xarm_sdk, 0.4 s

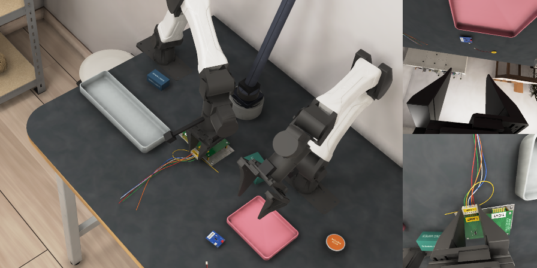R 244 56 33, 2 0 -100, 2 -100 0, 31. L 292 305 129, 77 -7 -63, 10 100 1, 75. Camera 1047 814 1461, -46 -43 -77, -75 66 8
right.set_servo_cartesian([243.6, 56.0, 32.8, -180.0, -1.0, 1.0])
right.set_gripper_position(357)
left.set_servo_cartesian([292.4, 305.2, 129.0, 178.9, 51.0, 173.6])
left.set_gripper_position(850)

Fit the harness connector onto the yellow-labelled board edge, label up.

right.set_servo_cartesian([241.8, 56.0, 32.7, -179.8, -0.6, 0.9])
right.set_gripper_position(242)
left.set_servo_cartesian([292.4, 305.1, 129.2, 178.9, 51.0, 173.6])
